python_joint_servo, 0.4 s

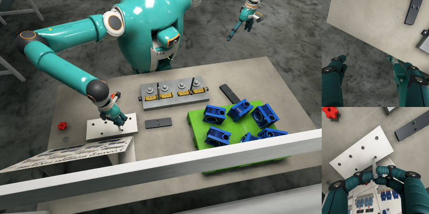R joints 55 104 -48 114 101 -79 -8, 368 -436 145, 1 0 -100, 81 58 1, 1, tips 0 -11 130, 12 9 131, -12 5 129. L joints 88 113 -68 130 -70 86 -51, 306 380 221, 0 1 -100, 1 -100 -1, 126, tips 0 75 145, 12 -74 147, -12 -74 147. Torso joints 471. Base. Camera 749 -436 822, -42 27 -87, 56 83 -1
right.servo_j([0.957, 1.819, -0.839, 1.996, 1.766, -1.371, -0.131])
right.gripper.move(0.001)
right.move_thumb(0.000, -0.011, 0.130)
right.move_index(0.012, 0.009, 0.131)
right.move_middle(-0.012, 0.005, 0.129)
left.servo_j([1.535, 1.971, -1.181, 2.272, -1.220, 1.503, -0.890])
left.gripper.move(0.126)
left.move_thumb(0.000, 0.075, 0.145)
left.move_index(0.012, -0.074, 0.147)
left.move_middle(-0.012, -0.074, 0.147)
torso.move(0.471)
base.move(0.000, 0.000, 0.000)

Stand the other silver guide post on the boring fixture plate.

right.servo_j([1.184, 1.749, -0.842, 2.037, 1.820, -1.561, 0.020])
right.gripper.move(0.000)
right.move_thumb(0.000, -0.005, 0.127)
right.move_index(0.012, 0.002, 0.127)
right.move_middle(-0.012, 0.003, 0.128)
left.servo_j([1.532, 1.968, -1.183, 2.270, -1.222, 1.502, -0.890])
